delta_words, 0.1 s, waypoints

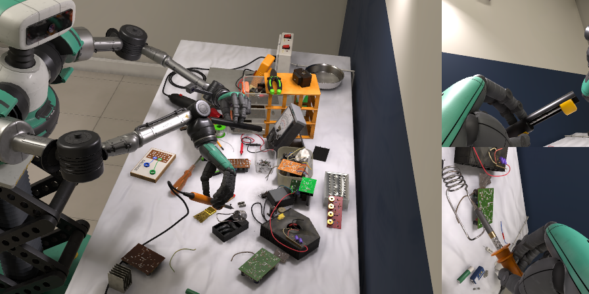R 12 1004 1133, -29 66 -69, 95 16 -26, 10, tips 26 40 122, 20 68 127, 4 63 127, -12 55 121, -27 58 110. L 80 1004 1480, 14 34 -93, -47 85 24, 16, tips 15 -29 124, 24 -59 125, 6 -61 125, -10 -42 58, -22 -41 53. Base. Camera 1181, 2 59 80, 100 -4 0

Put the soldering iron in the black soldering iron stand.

R right 1 down 4 away 1 tipaway 0 close 10t497518492i500483496m500499500r501497499l500500500 L left 1 tipaway 0 close 14t501494499i499503499m500501499r500500500l500500500 B500501500
